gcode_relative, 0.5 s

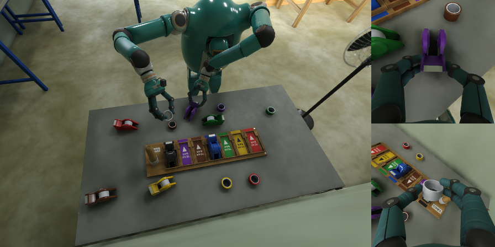R 605 -378 289, 72 30 -62, 58 -76 31, 36, tips 0 -29 146, 12 21 146, -12 26 147. L 395 -194 41, 53 -42 -74, -62 -78 0, 38, tips 0 28 145, 12 -28 146, -12 -28 146. Base. Camera 997 -390 879, -49 12 -87, 19 98 3

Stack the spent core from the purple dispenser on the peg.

T1 G91 G1 X80.9 Y-85.1 Z-19.3 A15.7 B-16.8 C-5.1 S33.3
T1 M100 (thumb) 0.0 -1.6 0.3
T1 M100 (index) 0.0 1.5 0.0
T1 M100 (middle) 0.0 1.1 -0.3
T2 G91 G1 X0.0 Y0.0 Z0.0 A0.0 B0.0 C0.0 S23.7
